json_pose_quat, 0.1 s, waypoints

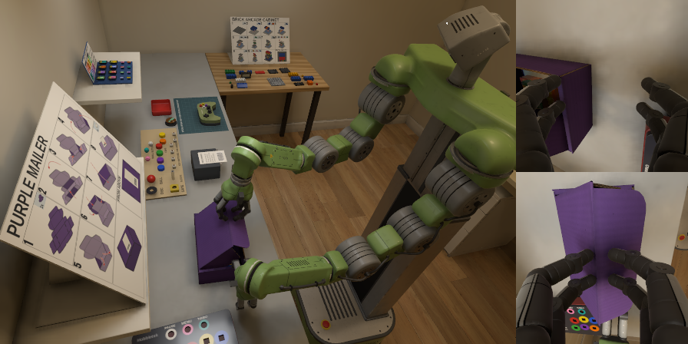R 608 -23 964, 15 0 -99, -99 3 -15, 16, tips 18 -17 145, 18 15 145, -18 15 145, -18 -16 145. L 594 159 843, -1 -42 -91, 2 91 -42, 96, tips 18 55 147, 18 -57 146, -18 -57 146, -18 55 147. Base. Camera 752 622 1767, -23 -70 -68, -97 22 11
{"right": {"position": [0.608, -0.023, 0.964], "rotation": [0.055, -0.696, 0.714, -0.055], "gripper": 0.016, "thumb": [0.018, -0.017, 0.145], "index": [0.018, 0.015, 0.145], "middle": [-0.018, 0.015, 0.145], "ring": [-0.018, -0.016, 0.145]}, "left": {"position": [0.594, 0.159, 0.843], "rotation": [0.001, -0.013, -0.977, 0.215], "gripper": 0.096, "thumb": [0.018, 0.055, 0.147], "index": [0.018, -0.057, 0.146], "middle": [-0.018, -0.057, 0.146], "ring": [-0.018, 0.055, 0.147]}, "base": [0.000, 0.000, 0.000]}

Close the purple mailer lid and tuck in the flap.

{"right": {"position": [0.609, -0.024, 0.958], "rotation": [0.077, -0.694, 0.712, -0.077], "gripper": 0.017, "thumb": [0.018, -0.018, 0.146], "middle": [-0.018, 0.014, 0.146], "ring": [-0.018, -0.016, 0.146]}, "left": {"position": [0.594, 0.158, 0.839], "rotation": [0.002, -0.012, -0.978, 0.207], "gripper": 0.094, "index": [0.018, -0.054, 0.146], "middle": [-0.018, -0.054, 0.147]}}
